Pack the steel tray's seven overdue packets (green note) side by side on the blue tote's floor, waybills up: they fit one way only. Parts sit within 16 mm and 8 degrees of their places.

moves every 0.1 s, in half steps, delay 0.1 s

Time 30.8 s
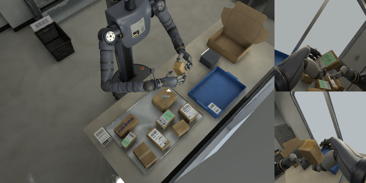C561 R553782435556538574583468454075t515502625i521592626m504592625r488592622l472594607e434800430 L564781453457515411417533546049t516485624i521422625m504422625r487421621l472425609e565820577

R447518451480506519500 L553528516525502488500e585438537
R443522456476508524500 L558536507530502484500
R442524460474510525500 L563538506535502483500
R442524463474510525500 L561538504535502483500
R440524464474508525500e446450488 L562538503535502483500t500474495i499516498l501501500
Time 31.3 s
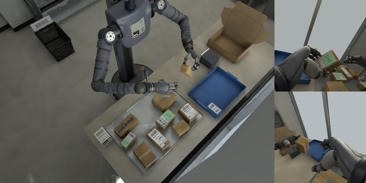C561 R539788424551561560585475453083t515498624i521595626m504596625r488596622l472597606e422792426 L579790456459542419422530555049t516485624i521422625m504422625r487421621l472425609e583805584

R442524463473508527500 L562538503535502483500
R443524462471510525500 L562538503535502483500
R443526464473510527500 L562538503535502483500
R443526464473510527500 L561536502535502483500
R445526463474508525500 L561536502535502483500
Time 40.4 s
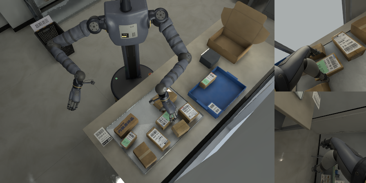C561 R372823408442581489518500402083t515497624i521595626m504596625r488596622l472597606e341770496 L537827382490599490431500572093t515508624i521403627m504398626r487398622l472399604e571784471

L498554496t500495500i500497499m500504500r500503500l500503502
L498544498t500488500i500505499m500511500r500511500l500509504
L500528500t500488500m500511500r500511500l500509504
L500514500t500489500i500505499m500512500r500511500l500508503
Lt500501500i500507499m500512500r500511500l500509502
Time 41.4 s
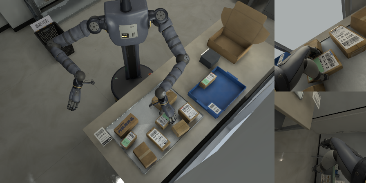C561 R372823408442581489518500402083t515497624i521595626m504596625r488596622l472597606e341770496 L536838381490599491431500572073t516499624i521411625m504411625r487411621l472413609e568789472

L502468498t501471498i500513500r500504500l500502500
L500442498498502500500t500473498i500515500m501511499e513474492
L502424502l500503501
L513416508r501504500l500503501
L531424514
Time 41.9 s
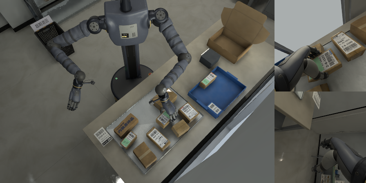C561 R372823408442581489518500402083t515497624i521595626m504596625r488596622l472597606e341770496 L537823382490599490431501573070t517496625i521411625m504412625r487412622l472414610e572783471

L554444523t499473498r500504500l501501500
L575464531
L590478537e566482550
L596488542e567480559
L598494542
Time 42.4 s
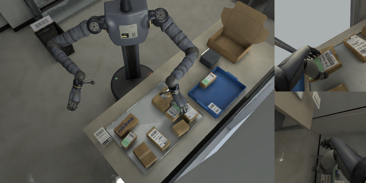C561 R372823408442581489518500402083t515497624i521595626m504596625r488596622l472597606e341770496 L555814389490599490431501573070t517496625i521411626m504412625r487412622l473414609e584779478

L598496542
L598496542
L598498542500502500500
L600500542
L600498542t498473498r501504500l500502500e540466565
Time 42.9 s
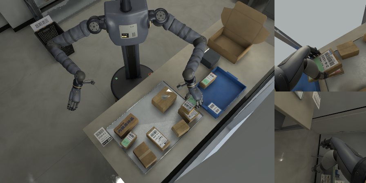C561 R372823408442581489518500402083t515497624i521595626m504596625r488596622l472597606e341770496 L582813401490599490432500573070t517496625i521411626m504412625r487412622l473414609e599775497

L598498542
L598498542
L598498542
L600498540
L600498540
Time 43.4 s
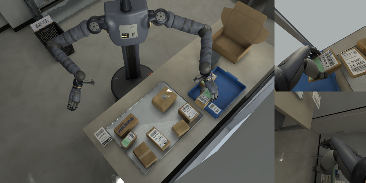C561 R372823408442581489518500402083t515497624i521595626m504596625r488596622l472597606e341770496 L608813412490599490432500573070t516497625i521412626m504412625r488412622l473415609e608766514

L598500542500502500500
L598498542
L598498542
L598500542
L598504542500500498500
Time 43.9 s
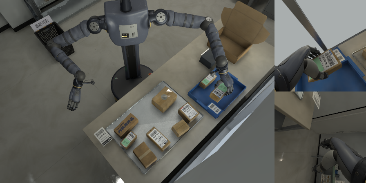C561 R372823408442581489518500402083t515497624i521595626m504596625r488596622l472597606e341770496 L638814424489599490433500574070t516497625i521412626m504412625r488412622l473415609e611758526

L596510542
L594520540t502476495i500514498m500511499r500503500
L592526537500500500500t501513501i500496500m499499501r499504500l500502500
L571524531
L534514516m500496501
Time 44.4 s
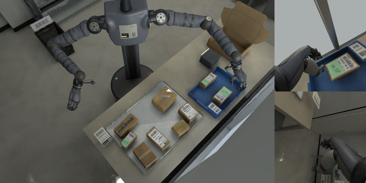C561 R372823408442581489518500402083t515497624i521595626m504596625r488596622l472597606e341770496 L662818435489599490433500574043t516480624i521422625m504421625r487419622l473418609e611760526

Lr500501500
hold
Lt500501500i500499500m500499500r500499500l499499500
L489506495t500509500i500491500m500491500r500491500l500493500
L469514486t500518500i500483500m500482500r500484500l500487497
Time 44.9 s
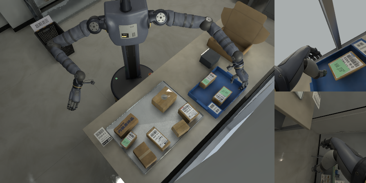C561 R372823408442581489518500402083t515497624i521595626m504596625r488596622l472597606e341770496 L663819435490599490433501574052t515487624i521419625m504420625r487419622l473417609e611760526

L451520476500498500500t500522499i500480500m500477500r500480500l500483494
L437524470500496500500t500516499i500487500l499487494
L437526472i500494499r500491500l499490495
L447522475500498500500i500497499
L468514484
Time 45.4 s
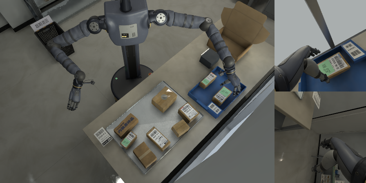C561 R372823408442581489518500402083t515497624i521595626m504596625r488596622l472597606e341770496 L649825428490599490431501573096t515510624i521399626m504395625r487396622l473399604e611761526

hold
hold
hold
L492516497
L487534494
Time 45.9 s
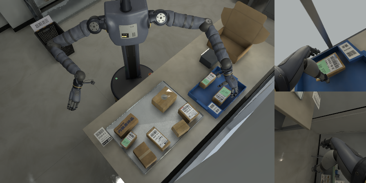C561 R372823408442581489518500402083t515497624i521595626m504596625r488596622l472597606e341770496 L646826427490599490431501572096t515510624i521397625m504395625r487395622l473399604e610762525

L487548492
L493550495t500498501i500503501m500504500r500503500l499504502
L496542498t500491501i500511500m500512500r500511500l500511505
L498528500500498500500t500488501i500510500r500511500l500511504
L498514500t500488500i500509499m500512500r500511500l500512502
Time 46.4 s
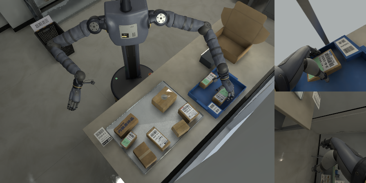C561 R372823408442581489518500402083t515497624i521595626m504596625r488596622l472597606e341770496 L644838426490599490431500572087t515506624i521405626m504403625r487402622l473407608e609767522

Li500509500m500512500r500511500l500504501
Lt500506499i500499500m500512500r500511500l500500501
Lt499503500i500501500m500499500r500504500l500500501
Lt500488503i500505500m500497500r500500499
Lt501472503i500512500m500498499r500498500l500501500
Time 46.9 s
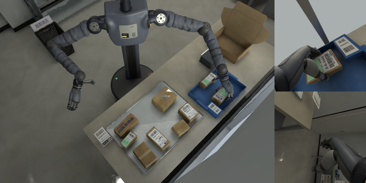C561 R372823408442581489518500402083t515497624i521595626m504596625r488596622l472597606e341770496 L643839425490599490431500572079t515506625i521410626m504413626r487415622l472411609e609768522

Lt500475502i500512500m500505499r501503500l500499500
L502498500i500514500m500508499r501506500l500499500
L502488500t499482500i500515499l500501500
L500472500l500501500
L502450500t499481500l500499500
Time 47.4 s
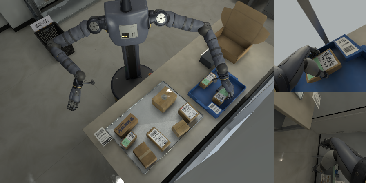C561 R372823408442581489518500402083t515497624i521595626m504596625r488596622l472597606e341770496 L644837426490599490431500572071t516499626i521413625m504413625r488414622l473414610e609767522

L506434503t499479501r500505500l499496499
L519430510500502500500
L532436518
L555454527
L572474535500502500500
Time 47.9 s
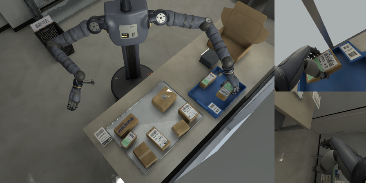C561 R372823408442581489518500402083t515497624i521595626m504596625r488596622l472597606e341770496 L649821428490599490431500573071t516500626i521414625m504413625r487414622l472410609e611761525

L578494538500504502500
L574504537
L561512530500502500500
L545512524
L523506513
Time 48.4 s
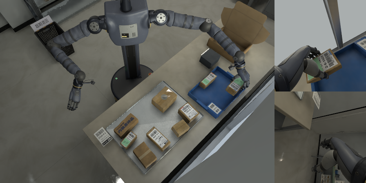C561 R372823408442581489518500402083t515497624i521595626m504596625r488596622l472597606e341770496 L668822437489599490433500574071t516500626i521414625m504413625r487414622l472410609e610762524

hold
L500498500500500498500
hold
L500500500
L502508498500502500500
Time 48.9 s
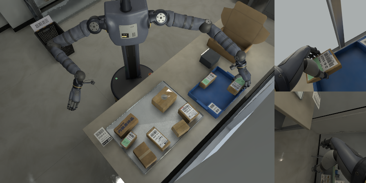C561 R372823408442581489518500402083t515497624i521595626m504596625r488596622l472597606e341770496 L670822438490599490433500574071t516500626i521414625m504413625r487414622l472410609e610763523

L504518497502504500500
L504530497502504498500
L504538497500504498500
L502542498t499479501i500512500m500504500l500501500
L500542500
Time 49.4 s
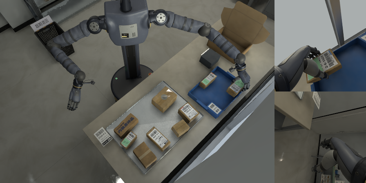C561 R372823408442581489518500402083t515497624i521595626m504596625r488596622l472597606e341770496 L671830437490599491436500576071t516500626i521414625m504413625r487414622l472410609e609767519

L502536500
L506526499l500502500
L508512497
L506506499
L504500500t500480501l500502500
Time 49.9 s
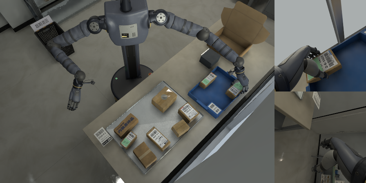C561 R372823408442581489518500402083t515497624i521595626m504596625r488596622l472597606e341770496 L672837437490599491435500576071t515499626i521413626m504413625r487414622l472413609e606772514

L502500500t500485501i499509500m500503500r500504500l500501500
L500502500t500495501i500503500m500501500r500501500
Lt500501500i500499500m500499500r500499500
L500500500t500502500i500498500m500498500r500498500l500496500
Lt500502500i500497500m500496500r500496500l500497500
